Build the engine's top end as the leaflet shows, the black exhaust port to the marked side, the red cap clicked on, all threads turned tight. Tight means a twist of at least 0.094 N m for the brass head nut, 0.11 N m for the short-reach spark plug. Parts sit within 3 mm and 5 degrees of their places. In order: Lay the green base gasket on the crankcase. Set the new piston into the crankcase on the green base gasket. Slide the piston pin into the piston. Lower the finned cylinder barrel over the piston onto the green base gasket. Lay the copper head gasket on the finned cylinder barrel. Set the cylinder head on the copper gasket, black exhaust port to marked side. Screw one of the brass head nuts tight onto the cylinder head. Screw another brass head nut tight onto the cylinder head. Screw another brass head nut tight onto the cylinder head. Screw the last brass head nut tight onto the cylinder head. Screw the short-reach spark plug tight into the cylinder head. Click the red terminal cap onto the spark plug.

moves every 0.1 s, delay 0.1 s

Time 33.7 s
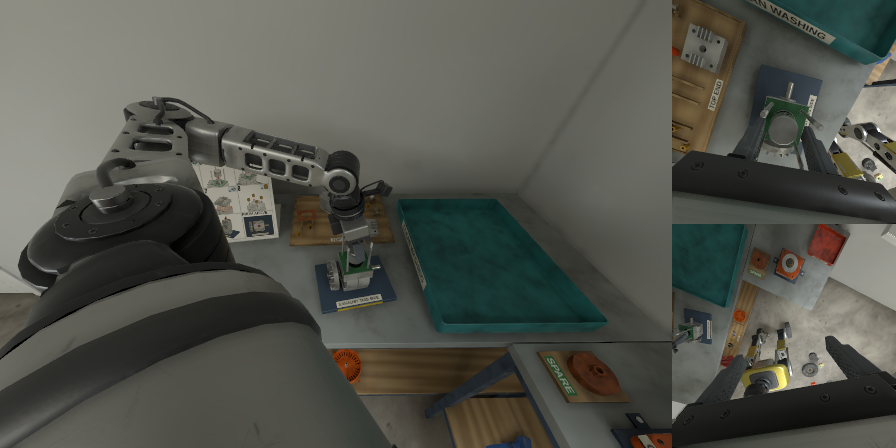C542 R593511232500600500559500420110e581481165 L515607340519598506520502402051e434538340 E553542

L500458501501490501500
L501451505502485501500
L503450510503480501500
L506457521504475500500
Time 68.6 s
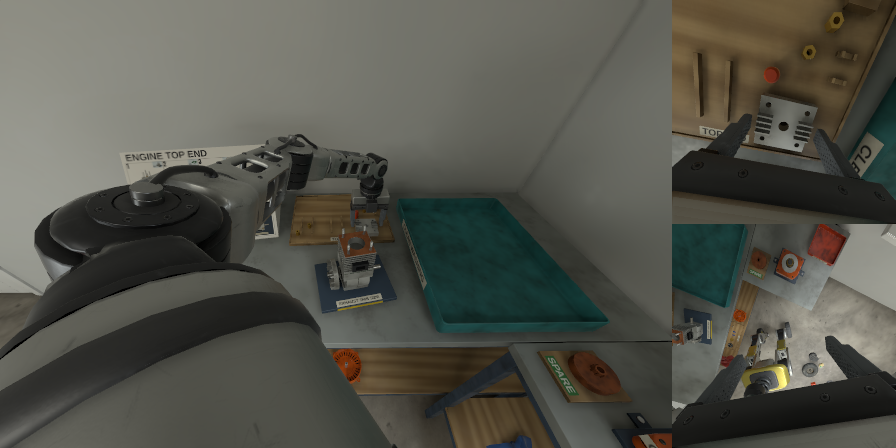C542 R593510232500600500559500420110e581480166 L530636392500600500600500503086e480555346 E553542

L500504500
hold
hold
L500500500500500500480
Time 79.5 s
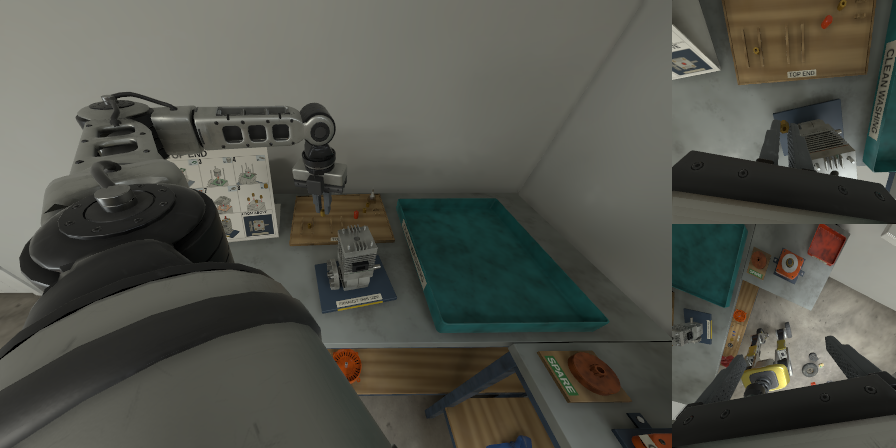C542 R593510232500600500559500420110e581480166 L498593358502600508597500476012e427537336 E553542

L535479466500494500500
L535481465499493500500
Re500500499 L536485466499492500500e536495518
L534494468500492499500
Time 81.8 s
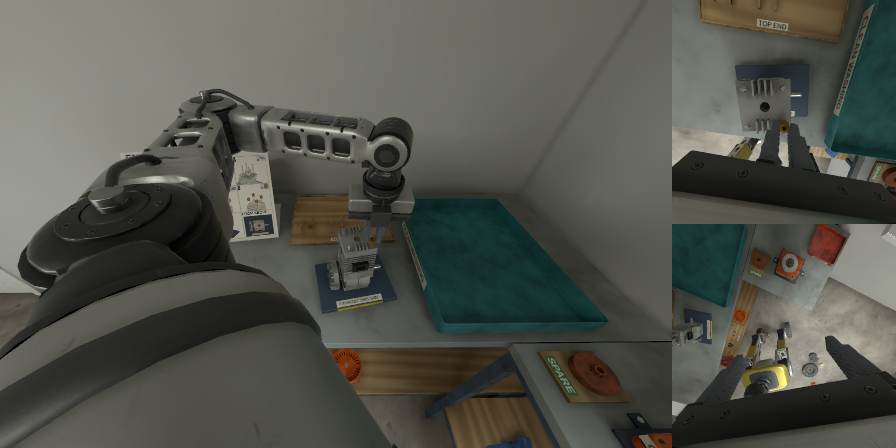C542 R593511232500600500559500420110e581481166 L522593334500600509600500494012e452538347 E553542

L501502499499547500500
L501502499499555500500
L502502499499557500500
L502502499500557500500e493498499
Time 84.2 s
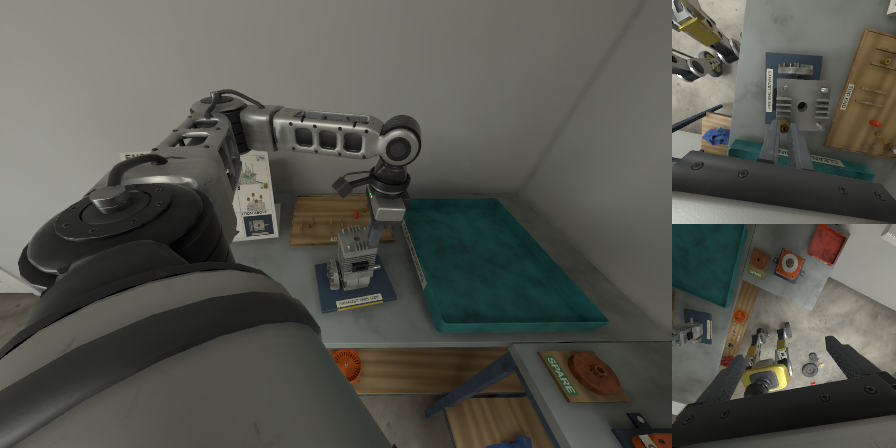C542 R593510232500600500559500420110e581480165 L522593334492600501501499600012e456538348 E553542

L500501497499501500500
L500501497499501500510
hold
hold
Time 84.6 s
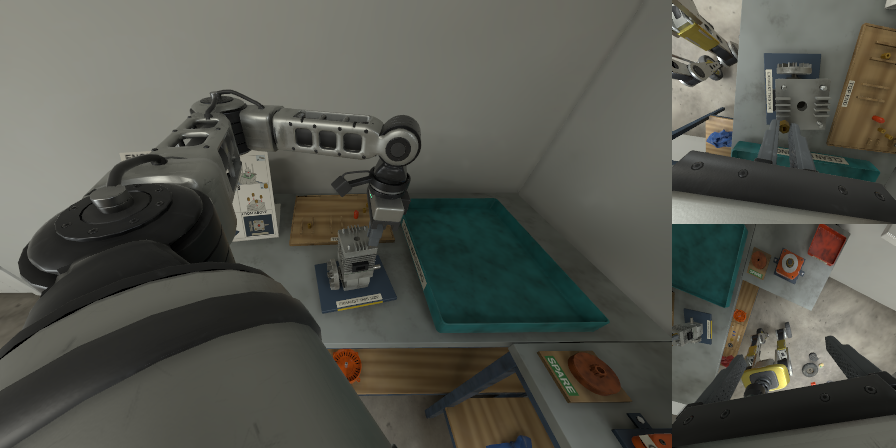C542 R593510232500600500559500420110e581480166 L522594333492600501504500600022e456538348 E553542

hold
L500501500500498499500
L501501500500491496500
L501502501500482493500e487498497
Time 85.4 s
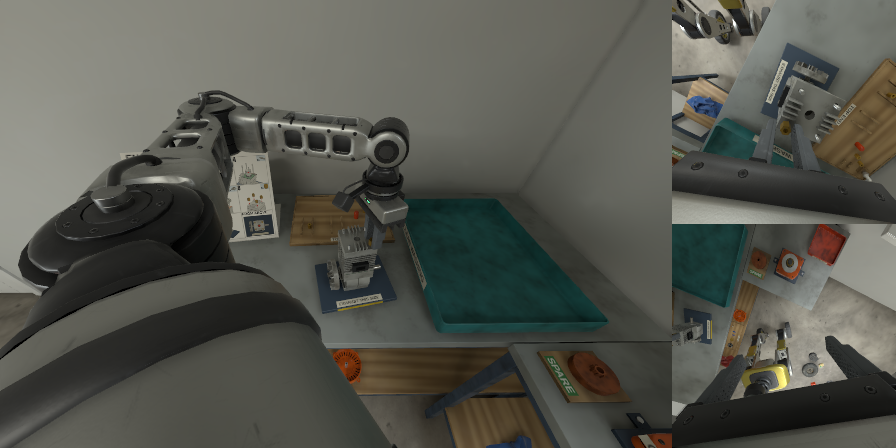C542 R593511232500600500559500420110e581481166 L522595333500600500446500584022e451539347 E553542

L500500500500443500500e500497501
L500500500500443500500
L500500500500443500500
L500500500500443500500
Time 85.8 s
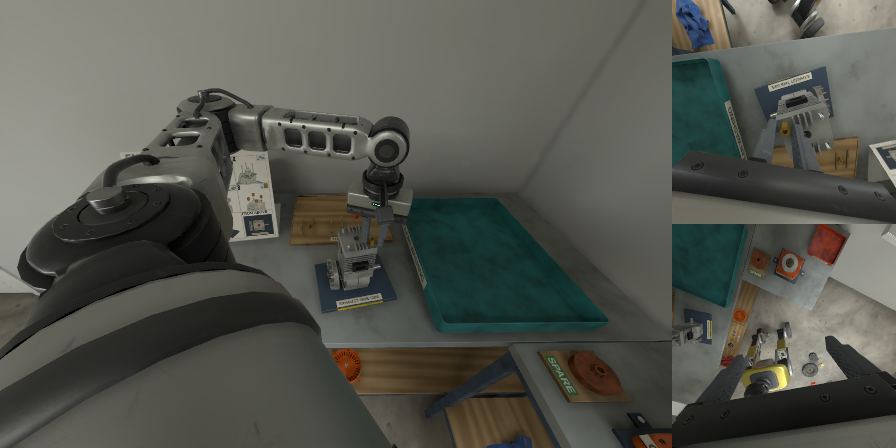C542 R594510232500600500559500420110e581480166 L522594333500600500403500523022e451538347 E553542

L500500500500443500500
L500500500500443501500
L500500500500442501500e501498501
L500500500500442500500
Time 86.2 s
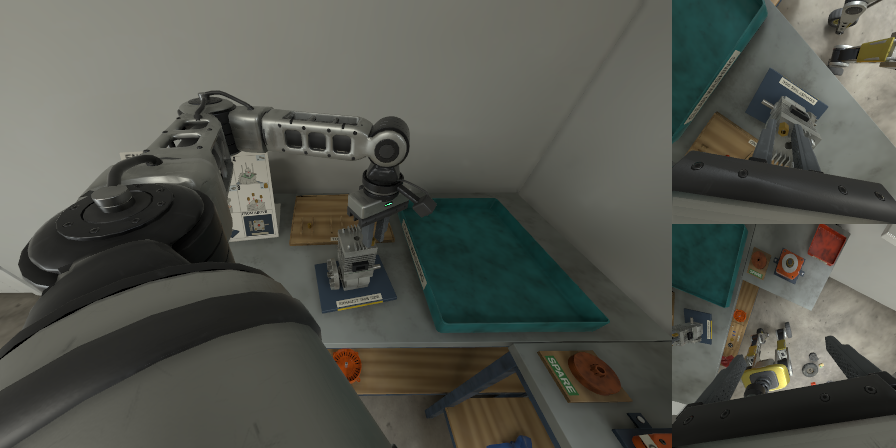C542 R593510232500600500559500420110e581480166 L522594333500600500419500441022e452539347 E553542

L500500500500443500500
L500500500500443500500
L500500500500443500500
L500500500500443500500e500499500
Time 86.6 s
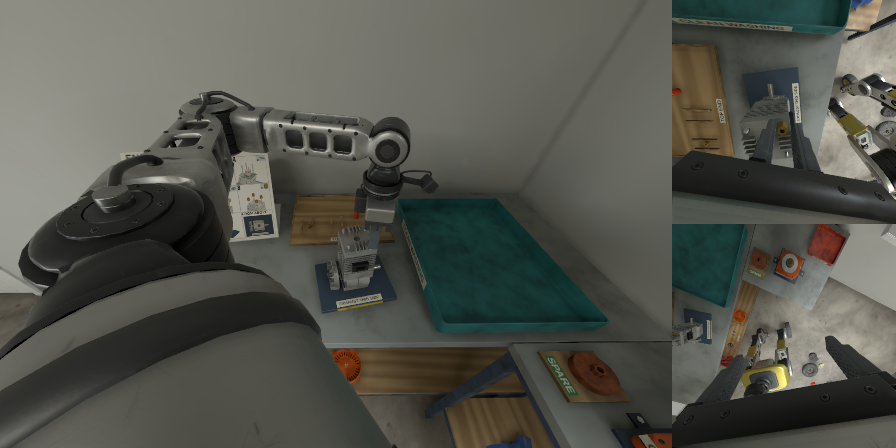C542 R593511232500600500559500420110e581480166 L522594333500600500494500400022e452539347 E553542

L500500500500443500500
L500500500500443500500
L500500500500443500500
L500500500500443500500e499498500
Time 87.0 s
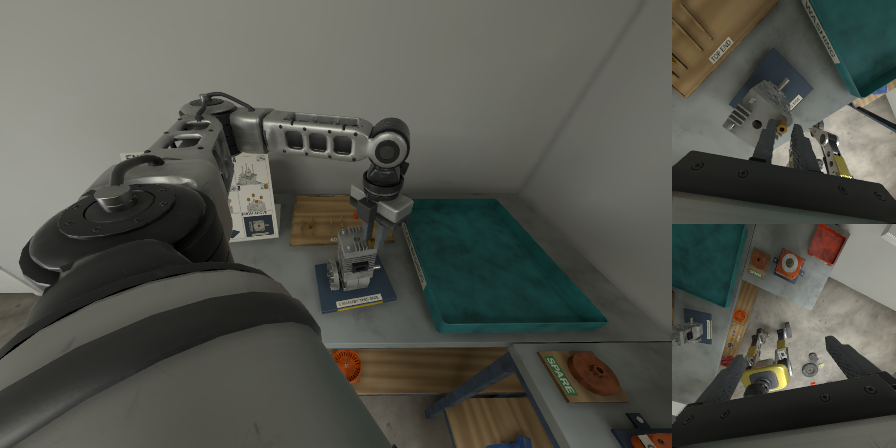C542 R593511232500600500559500420110e581481165 L522595333500600500579500439022e451539347 E553542

L500500500500443500500
L500500500500444500500
L500501500500450500500
L500500500500460500478
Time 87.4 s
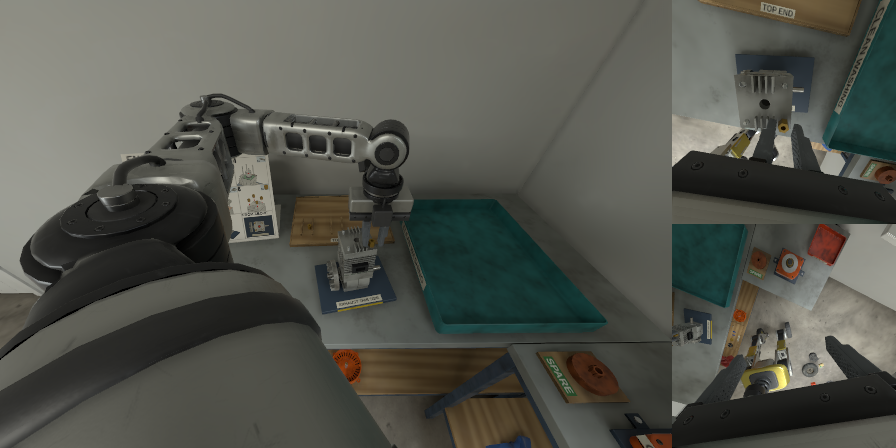C542 R593512232500600500559500420110e581481165 L522595333500600500600500510022e451540347 E553542

L500500500500477500500
hold
L500500500500499500500
L500500500500504500500
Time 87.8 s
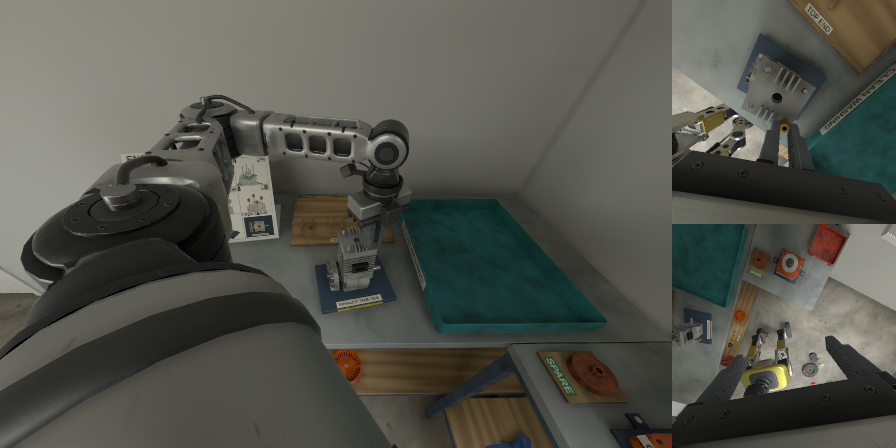C542 R593511232500600500559500420110e581481165 L522595333500600500588500547012e451540347 E553542

L500500500500524500500
L500500500500545500500e500497501
L500500500500555500500
L501500500500557500500
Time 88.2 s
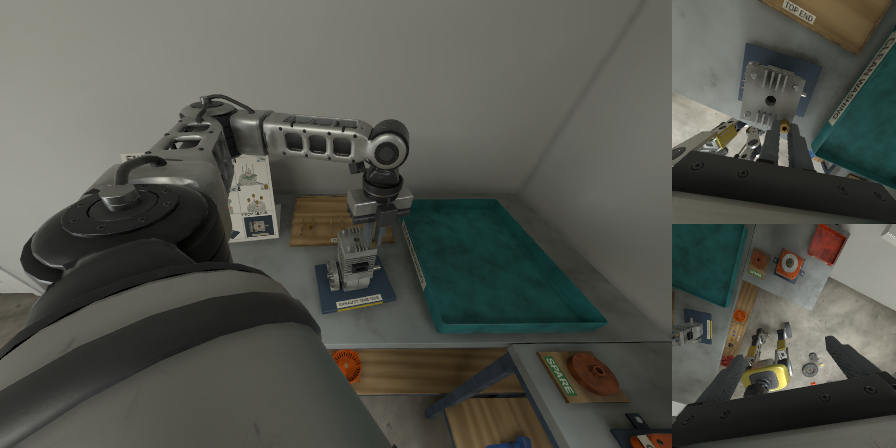C542 R594511232500600500559500420110e581481165 L522595333500600500599500513012e451539347 E553542

L501500500500557499500
L502500500500556499500
L502500500500556499500e502499500
L503500500500557499500
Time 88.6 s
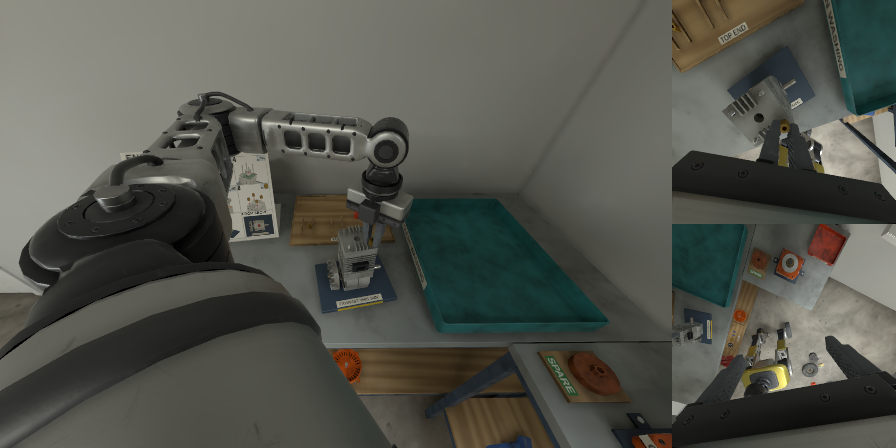C542 R593510232500600500559500420110e581481166 L522595334499600500575500433012e451539347 E553542

L503500499500557499500
L503500499499557499500
Re500500501 L504500498499557500500e502497501
L504500498500557499500
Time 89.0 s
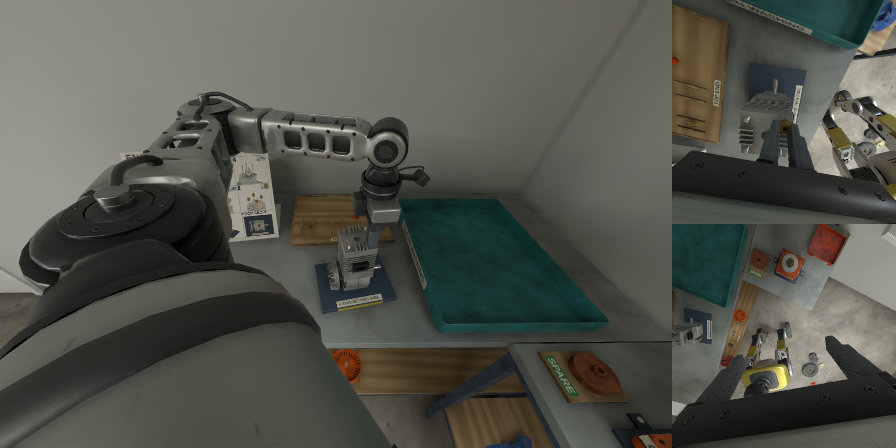C542 R593510232500600500559500420110e581481165 L522595334499600500498500400012e451539347 E553542

L504500497499557499500
L503500497499557499500
L503500496499557499500
L503500496499557500500
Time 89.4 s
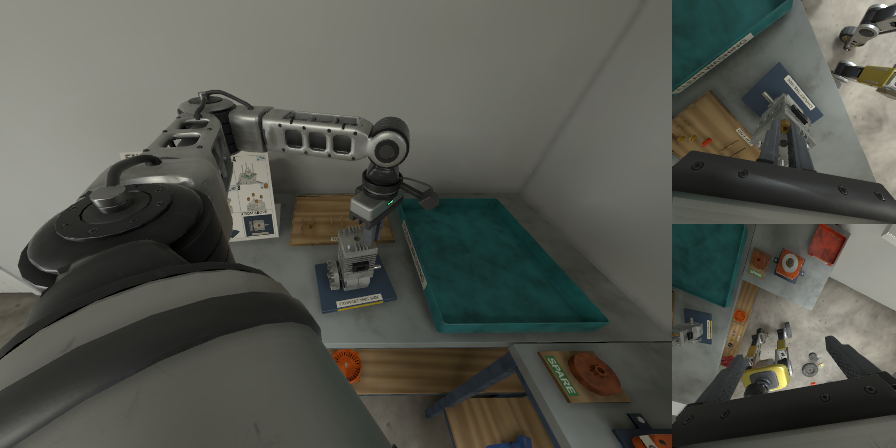C542 R593510232500600500559500420110e581480165 L522594334499600501423500436012e451538347 E553542

L503500496498558500500e501499501
L502500495498558500500e500496501
L502500495499557500500
L501500495499557500500
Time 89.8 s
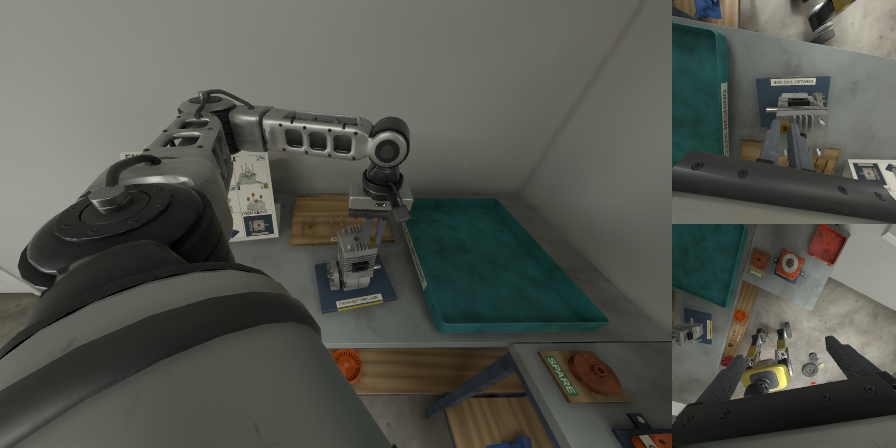C542 R593510232500600500559500420110e581480165 L522594334500600501404499528012e452538347 E553542

L501500496498557500500
L500500496498557500500
L500500496499557500500
L499500496499553500500
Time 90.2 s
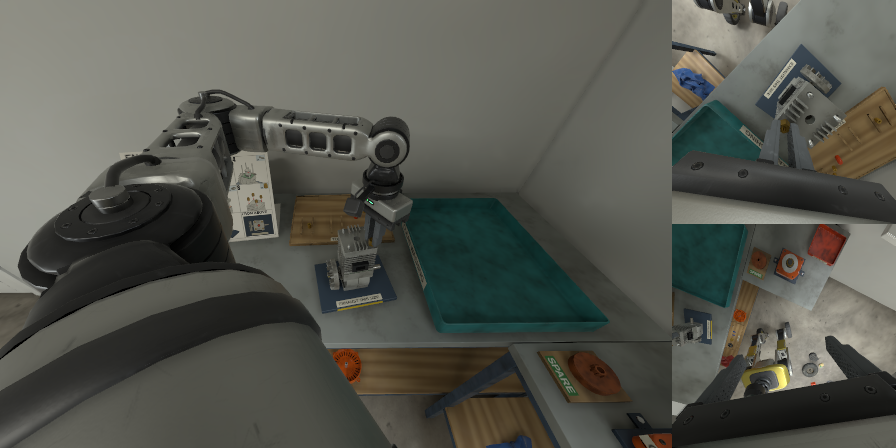C542 R593510232500600500559500420110e581480165 L522594334500600501449499586012e451538347 E553542

L499500497499533500500
hold
L499500498499502501500
hold
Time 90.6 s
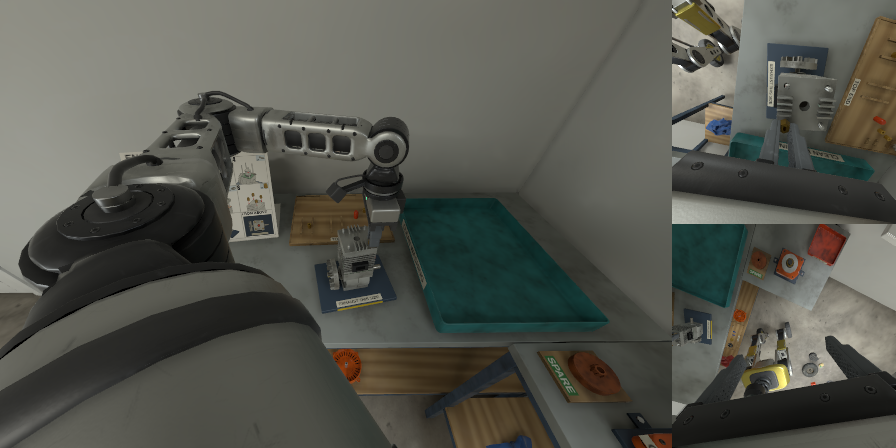C542 R593510232500600500559500420110e581480165 L522594334501600501498499600012e451539347 E553542

hold
L499500498500499500510
L499500498500499500509
hold
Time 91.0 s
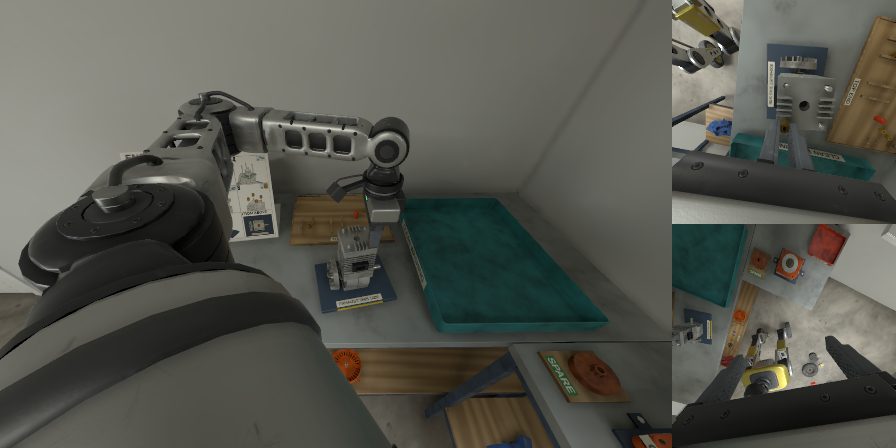C542 R593510232500600500559500420110e581480165 L522595334501600501498499600020e451539347 E553542

hold
L500500500499496501500
L500500500499477500500e501495501
L500499500500457500500
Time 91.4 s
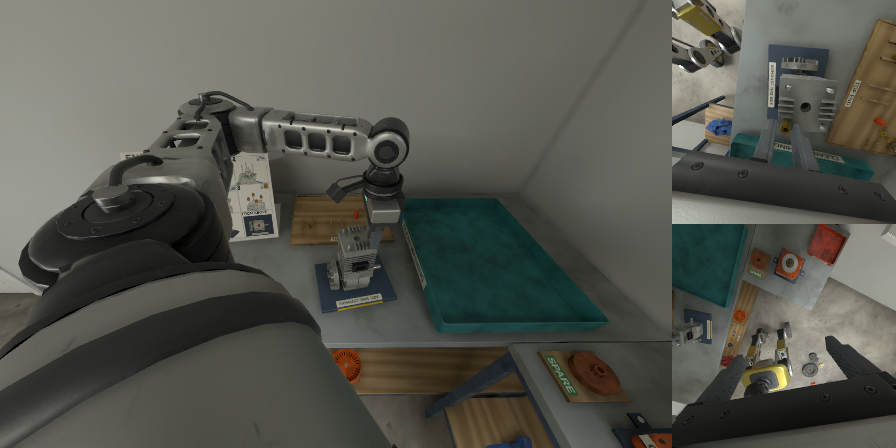C542 R593510232500600500559500420110e581480166 L522595333500600500491500600021e451538347 E553542

L500499500500448500500
L500500499500446500500
L500501500500446500500
L500500500500446500500
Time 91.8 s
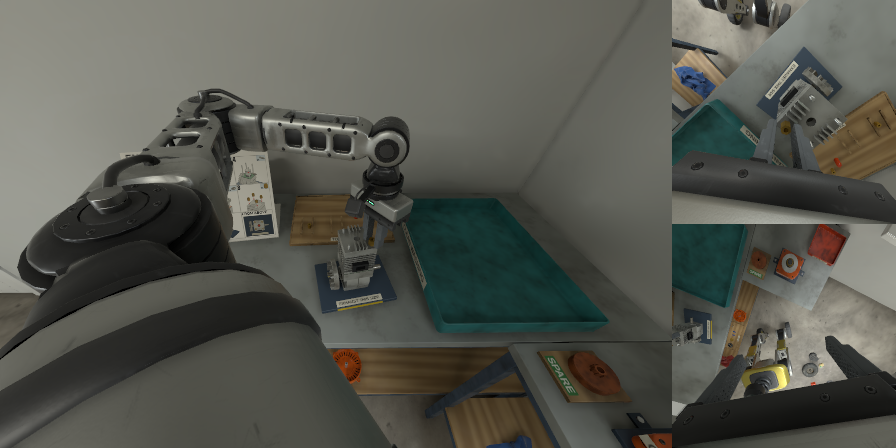C542 R593510232500600500559500420110e581480166 L522594333500600500430500572021e451538347 E553542

L500500500500446500500
L500500500500446501500
L500500500500446501500e501498501
L500500500500446500500
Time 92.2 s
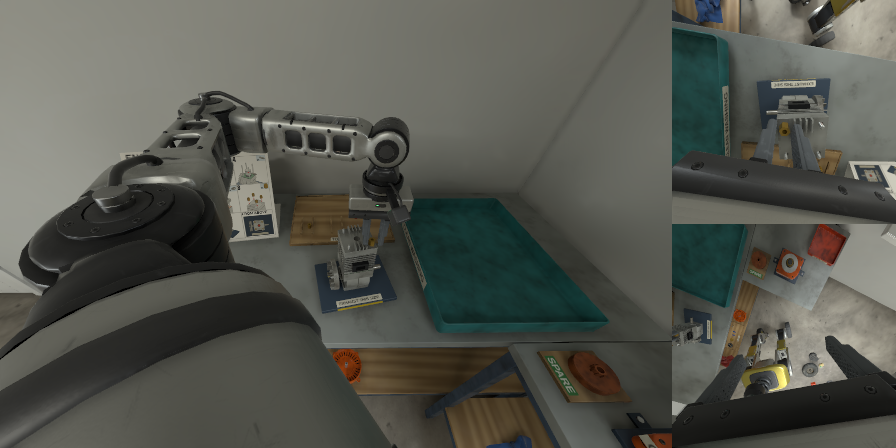C542 R593510232500600500559500420110e581480166 L522594333500600500401500487021e452538347 E553542

L500500500500446500500
L500500500500446500500
L500500500500446500500
L500500500500446500500e501499500
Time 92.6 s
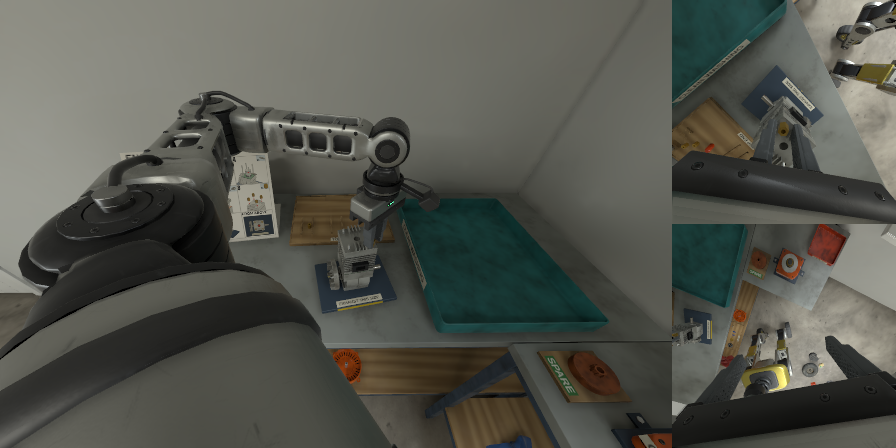C542 R593511232500600500559500420110e581480166 L522594333500600500434500425021e452539347 E553542

L500500500500446500500
L500500500500446500500
L500500500500446500500
L500500500500446500500e500497501
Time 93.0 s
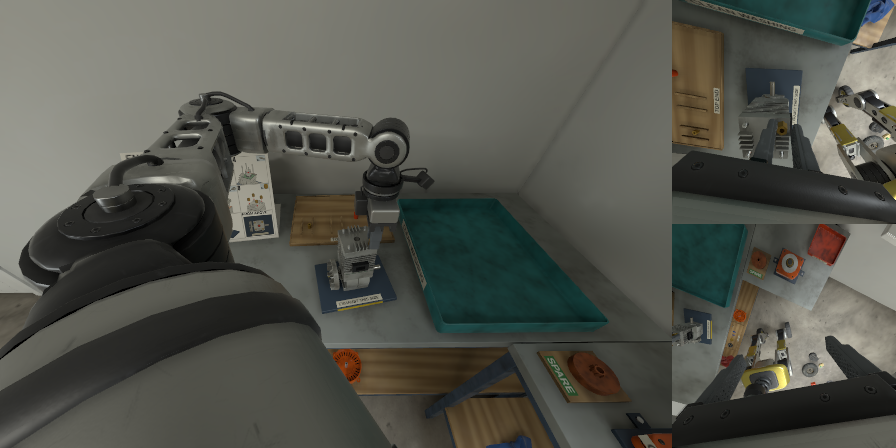C542 R593511232500600500559500420110e581481165 L522595333500600500520500402021e451539347 E553542

L500500500500446500500
L500499500500446500500
L499500500500447500500
L500500500500446500500
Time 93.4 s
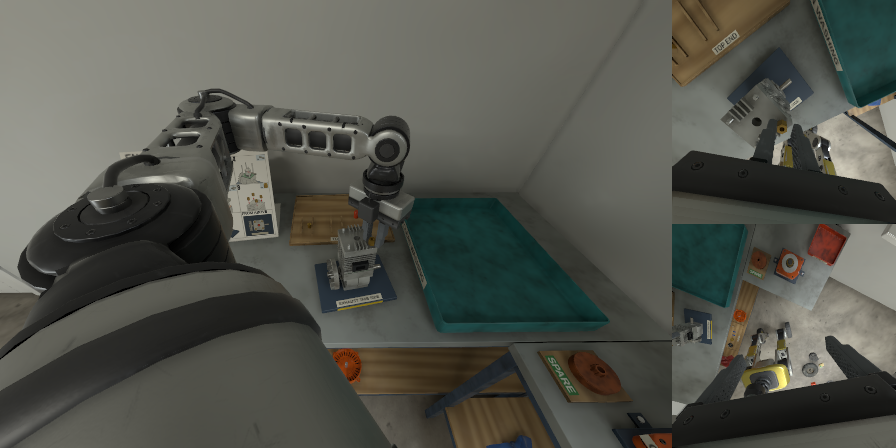C542 R593510232500600500559500420110e581480166 L522594333500600500585500448021e451538347 E553542

L500500500500446500500
L500501500500447500500
L500500500500452500500e500496501
L500500500500461500479
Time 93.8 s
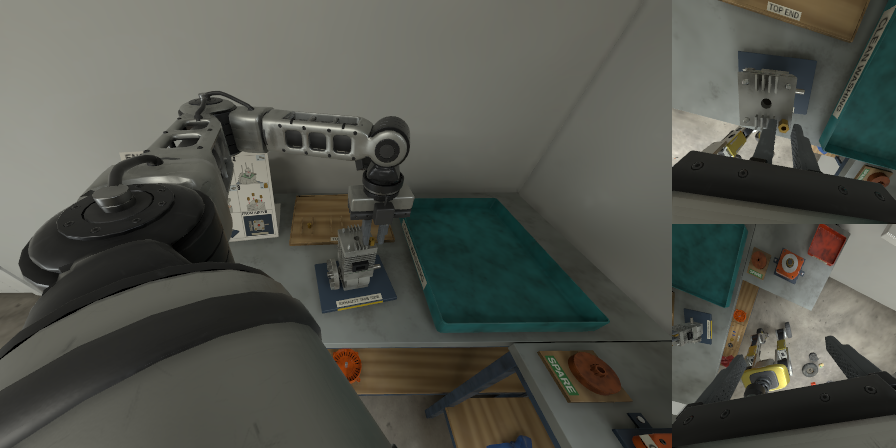C542 R593510232500600500559500420110e581480166 L522594334500600500599500517021e451539347 E553542

L500500500500477500500
hold
hold
L500500500500504500500
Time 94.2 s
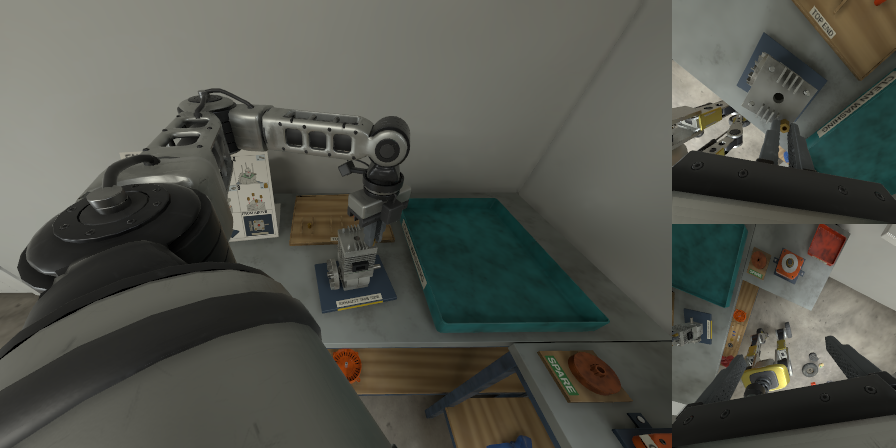C542 R593510232500600500559500420110e581480166 L522594334500600500585500552012e451538347 E553542

L500500500500524500500
L500500500500546500500
L500500500500556500500
L501500500500557500500
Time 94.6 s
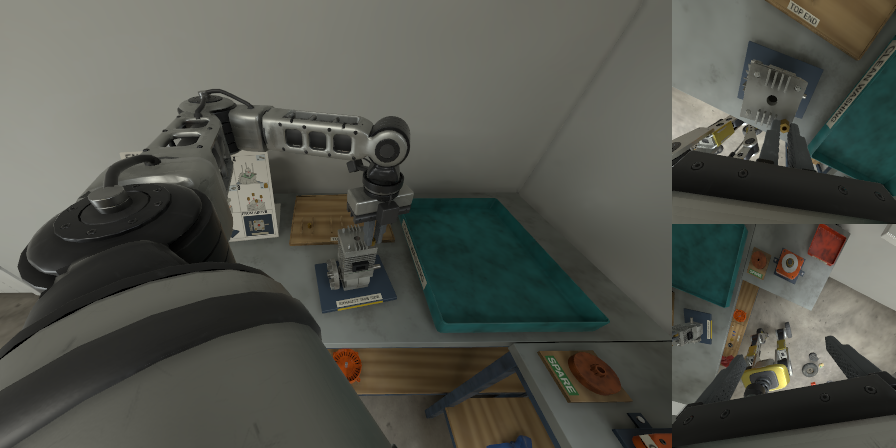C542 R593510232500600500559500420110e581480166 L522594333500600500600500508012e451538347 E553542

L501500500499557500500
L502500500499557499500
L502500500500557499500e501498500
L503500499500558499500
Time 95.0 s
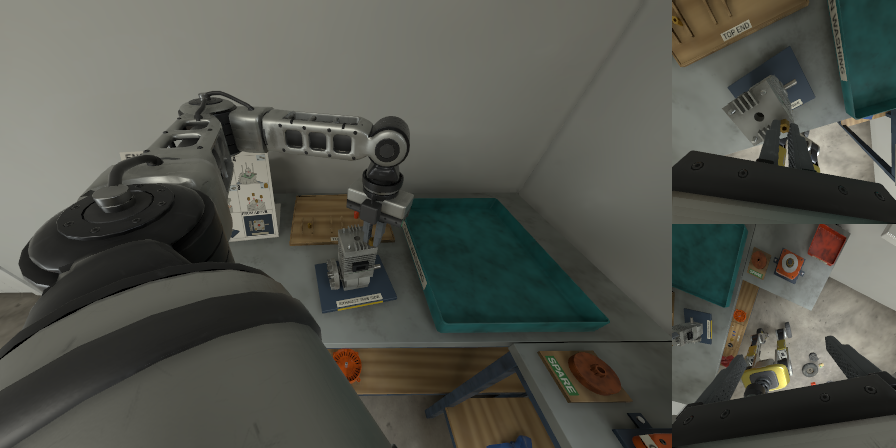C542 R593510232500600500559500420110e581480166 L522594334499600500570500429012e451538347 E553542

L503500499500558499500
L503500499499558499500
L503500498499557499500
L503500498499557499500e501497501
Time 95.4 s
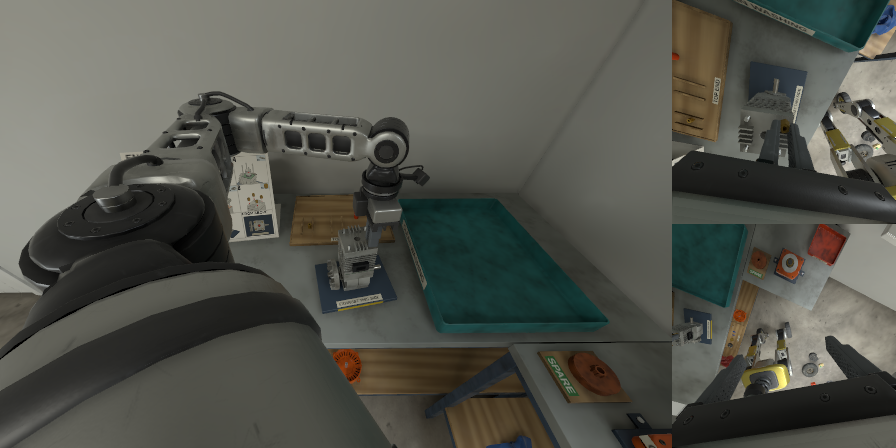C542 R593511232500600500559500420110e581481165 L522594334499600500491500400012e451539347 E553542

L503500497499558499500
L503500497499558499500
L503500497499558500500
L503500496499558500500
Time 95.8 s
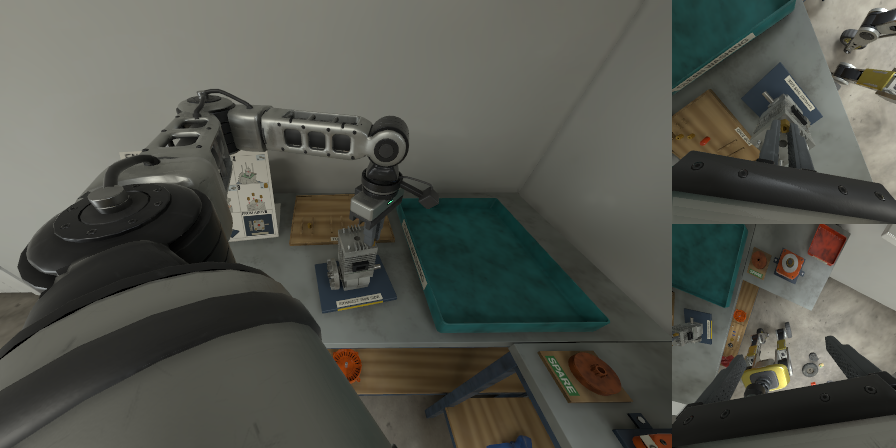C542 R594510232500600500559500420110e581480165 L522594334500600501418500443012e451538347 E553542

L502500496499558500500
L502500496499558500500e499497501
L502500496498558500500e500495501
L501500496498557500500
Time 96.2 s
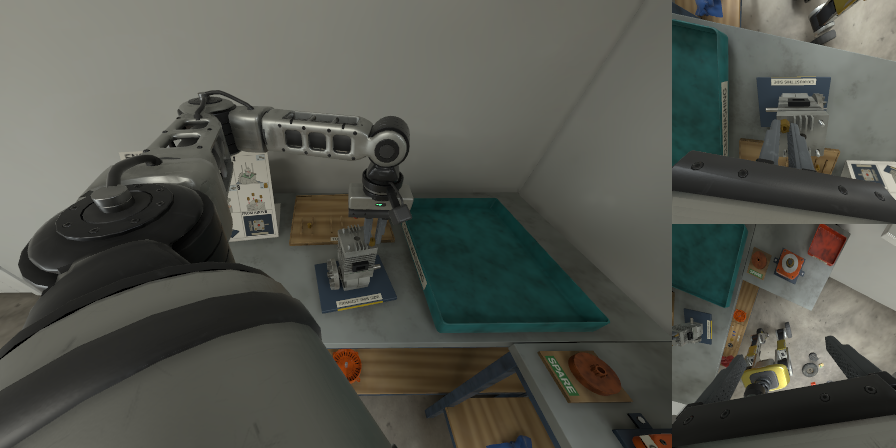C542 R593510232500600500559500420110e581480165 L522594334500600501404500527012e451537347 E553542

L501500496499557500500
L500500496499558500500
L500500496499558500500
L500500497499554500500
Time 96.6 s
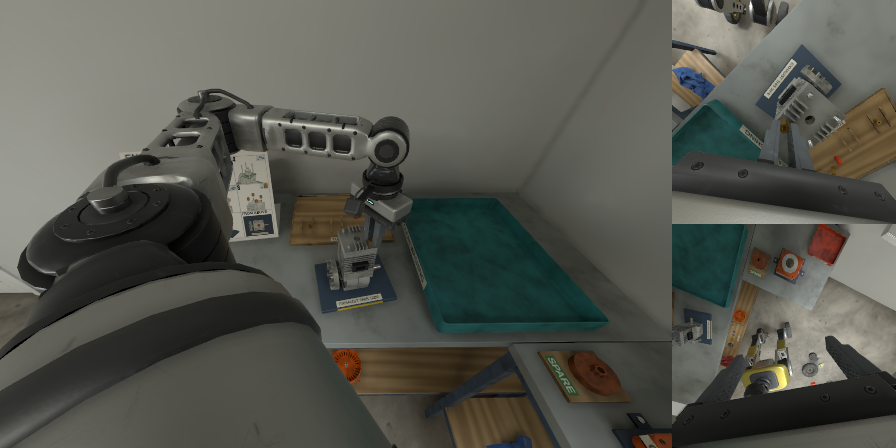C542 R593510232500600500559500420110e581480165 L522594334500600501449499586012e451538347 E553542

L500500497499533501500
L499500497499511501500
L499500498499502500500
hold
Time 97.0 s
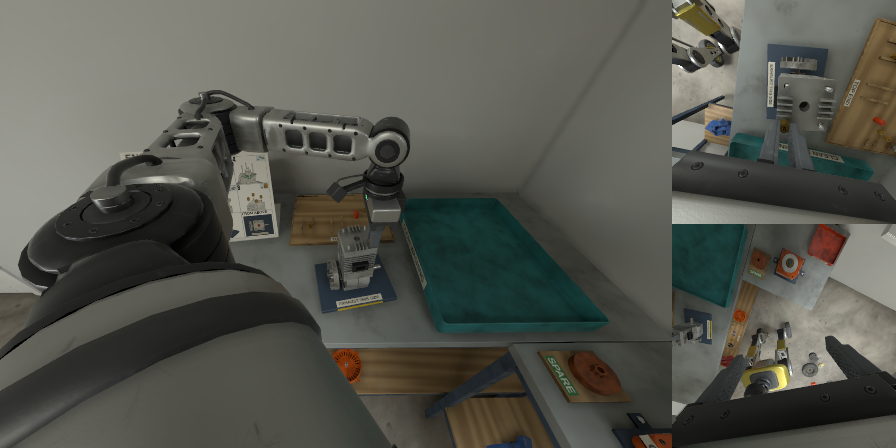C542 R593510232500600500559500420110e581480165 L522594334500600501498499600012e451538347 E553542

hold
L499500498500500500510
L499500498500500500509
hold
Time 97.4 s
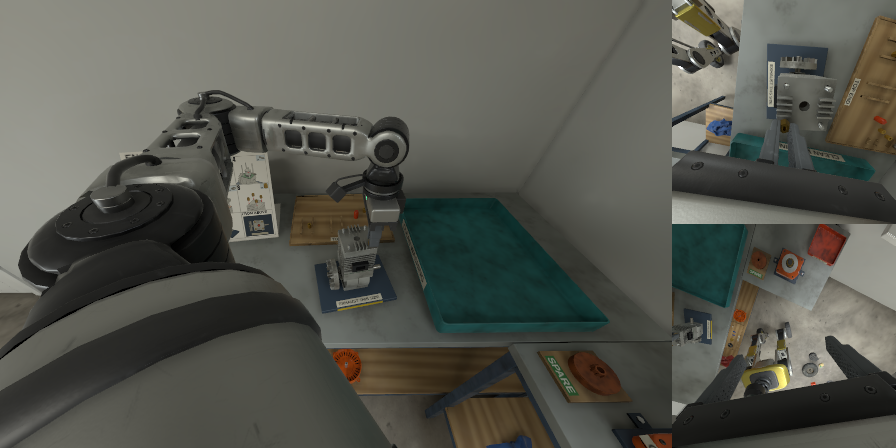C542 R593510232500600500559500420110e581480165 L522594334501600501499499600022e451538347 E553542

hold
L500500500499495501500
L500500500499476500500
L501500500500457500500e500497501
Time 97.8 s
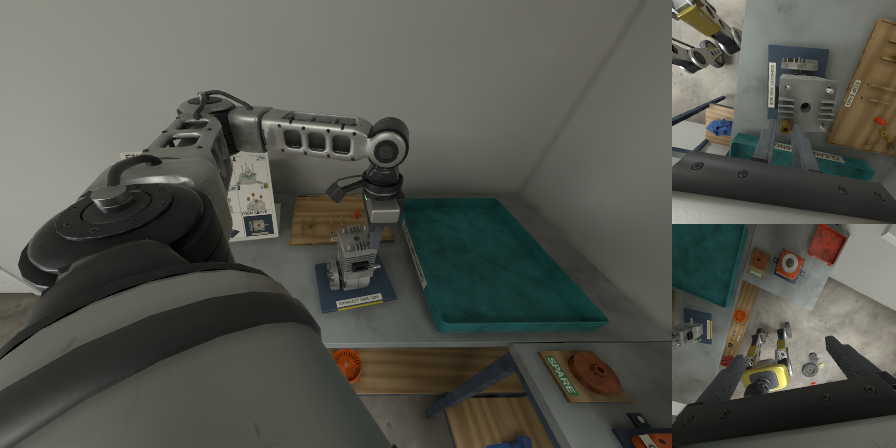C542 R593510232500600500559500420110e581480166 L522594333500600500491500600021e451538347 E553542

L500500500500448500500
L500499500500446500500
L500500500500446500500
L500500500500446500500
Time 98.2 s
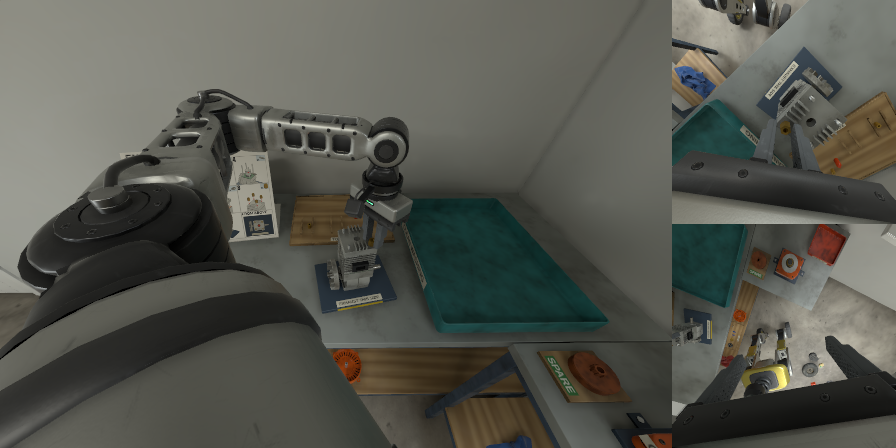C542 R593510232500600500559500420110e581480166 L522594334500600500430500571021e451538347 E553542

L500500500500446501500
L500500500500446501500
L500500500500446500500e501496501
L500500500500446500500
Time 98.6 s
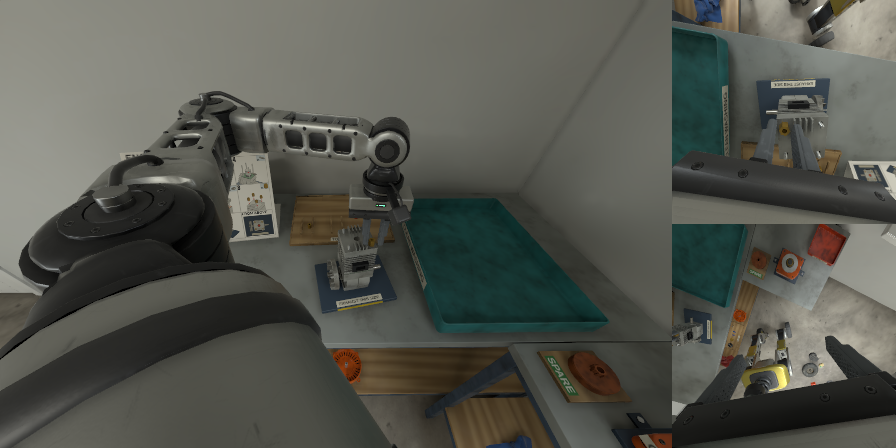C542 R593510232500600500559500420110e581480166 L522594334500600500400500497021e451539347 E553542

L500499500500446500500
L500500500500446500500
L500501500500446500500
L500500500500446500500
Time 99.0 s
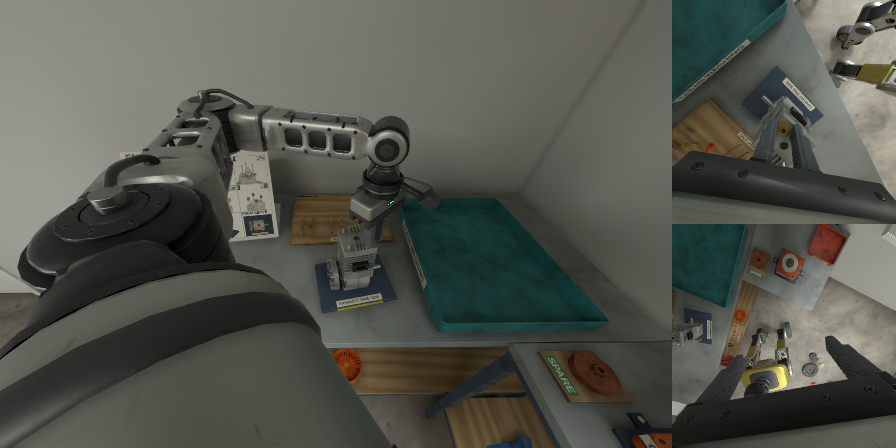C542 R593510232500600500559500420110e581480166 L522594334500600500434500425021e451538347 E553542

L500500500500446500500
L500500500500446500500
L500500500500447500500e502498500
L500500500500447500500
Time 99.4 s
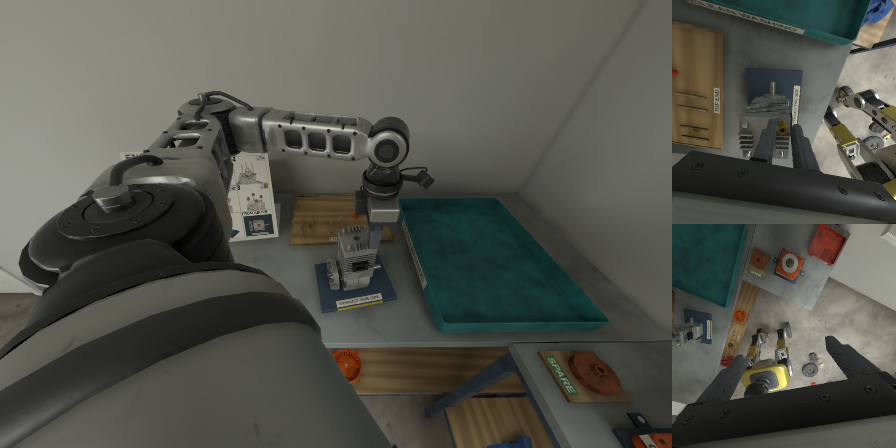C542 R593510232500600500559500420110e581480166 L522594334500600500510500401021e451539347 E553542

L500500500500446500500
L500500500500446500500
L500500500500446500500
L500500500500446500500e500497501
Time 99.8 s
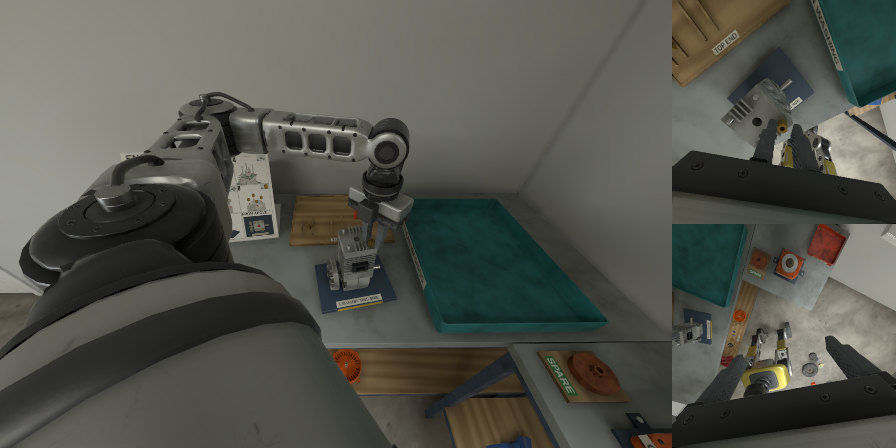C542 R593511232500600500559500420110e581481165 L522595334500600500579500439021e451539347 E553542

L500500500500446500500
L500499500500447500500
L500500500500452500500
L500500500500460500479
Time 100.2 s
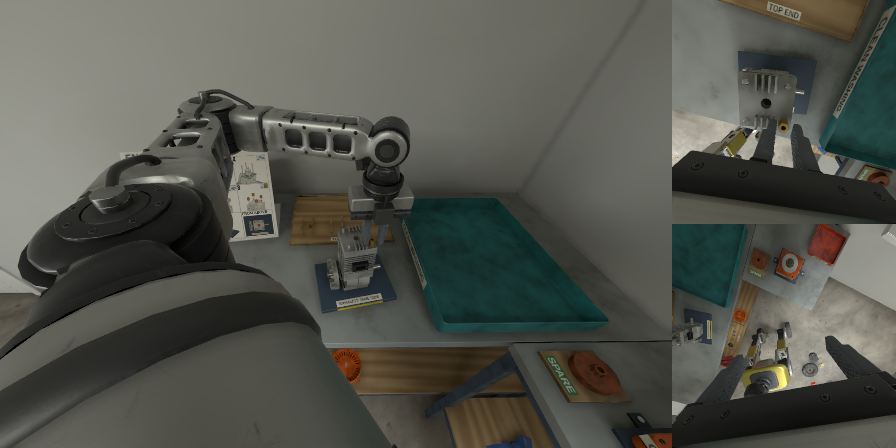C542 R594510232500600500559500420110e581480166 L522594334500600500599500516021e451538347 E553542

L500500500500477500500
hold
L500500500500499499500
L500500500500504500500
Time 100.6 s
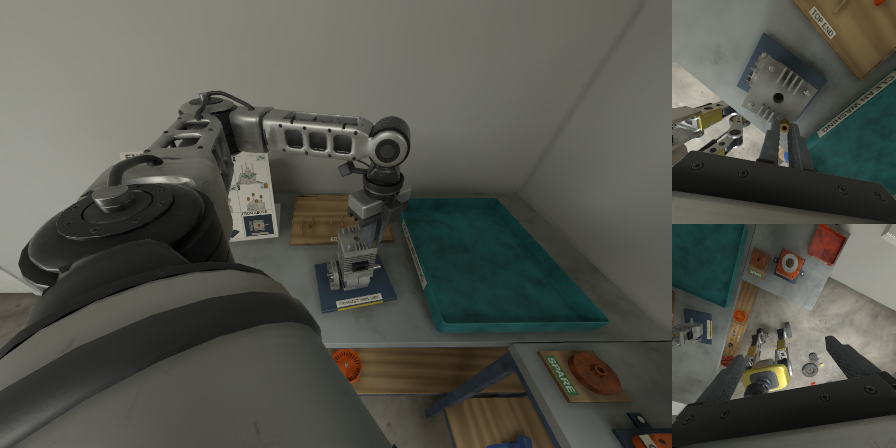C542 R593510232500600500559500420110e581480166 L522594334500600500586500552012e452539347 E553542

L500500500500524500500
L500500500500546500500
L500500500500555500500e501498500
L501500500500557500500
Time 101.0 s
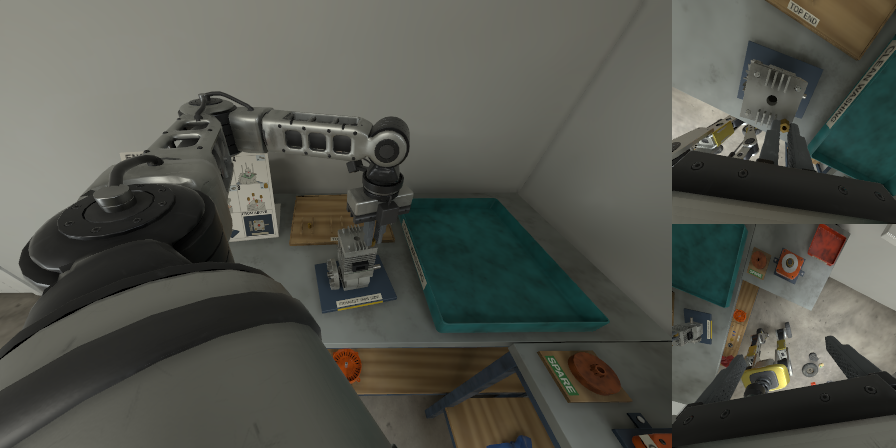C542 R593510232500600500559500420110e581480166 L522594333500600500600500508012e451538347 E553542

L501500500500558500500
L502500500500557500500
L502500500500557500500
L502500499499558500500e501498501
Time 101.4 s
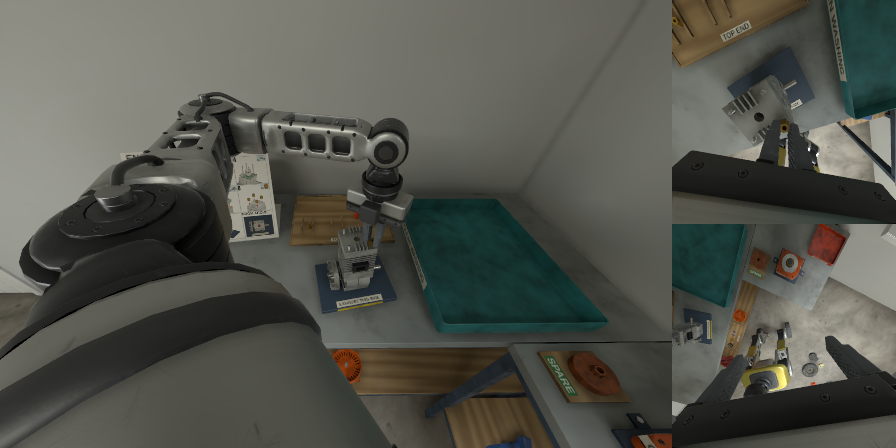C542 R593511232500600500559500420110e581481165 L522595334500600500578500437012e451539347 E553542

L503500499499558500500
L503500499499557499500
L503500498499557499500
L503500498499558499500e501497501
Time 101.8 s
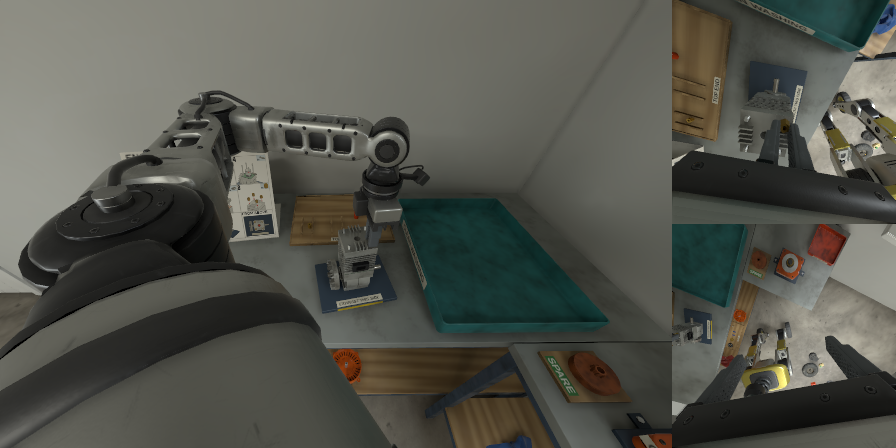C542 R593510232500600500559500420110e581480165 L522594334499600500491500400012e451539347 E553542

L503500497499558499500
L503500497499558499500
L503500497499558499500
L503500496499558499500
